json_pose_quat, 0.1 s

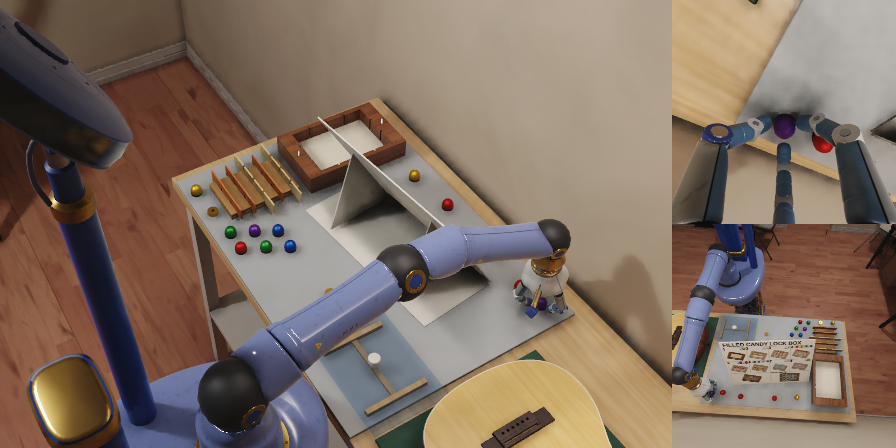R 766 13 34, 23 9 -97, -6 100 7, 33, tips 0 -24 147, 21 12 147, -22 12 147. Base. Camera -175 -678 1441, 36 58 -73, 85 -53 0
{"arm": {"position": [0.766, 0.013, 0.034], "rotation": [0.115, -0.027, 0.992, 0.040], "gripper": 0.033, "thumb": [0.000, -0.024, 0.147], "index": [0.021, 0.012, 0.147], "middle": [-0.022, 0.012, 0.147]}, "base": [0.000, 0.000, 0.000]}

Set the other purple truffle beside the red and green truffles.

{"arm": {"position": [0.765, 0.013, 0.032], "rotation": [0.116, -0.027, 0.992, 0.040]}}
